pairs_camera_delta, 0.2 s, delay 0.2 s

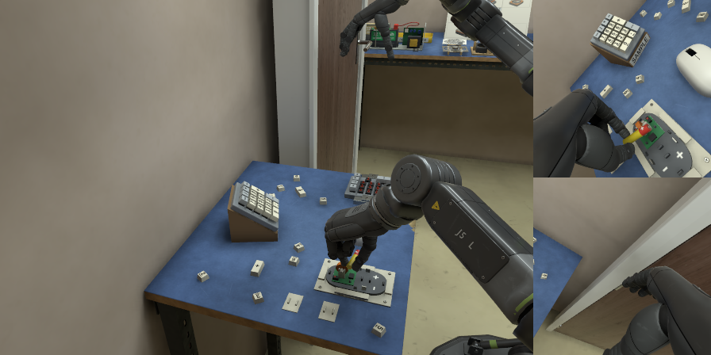R 249 -310 1013, 5 86 51, -89 -19 41, 96, tips 15 -12 123, 21 106 124, 4 106 125, -13 107 122, -28 104 102. L 145 147 716, 3 88 48, 84 23 -49, 0, tips 15 -34 125, 16 -55 126, 7 -44 66, -10 -41 59, -22 -40 54. Base. Camera 560, -5 -86 -50

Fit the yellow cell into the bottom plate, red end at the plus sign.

R: position x=+0 y=+0 z=+0 rotation rx=-0.1 ry=+0.0 rz=+0.0 | L: position x=+28 y=+20 z=+7 rotation rx=-3.7 ry=-10.8 rz=-4.7 grip=-1 thumb thumb_x=+1 thumb_y=-6 thumb_z=-2 index index_x=+1 index_y=+6 index_z=-3 middle middle_x=+0 middle_y=+0 middle_z=+0 ring ring_x=+0 ring_y=+0 ring_z=+1 little little_x=+0 little_y=+0 little_z=+0 | base forward=+0 left=+0 turn_left=+0.0
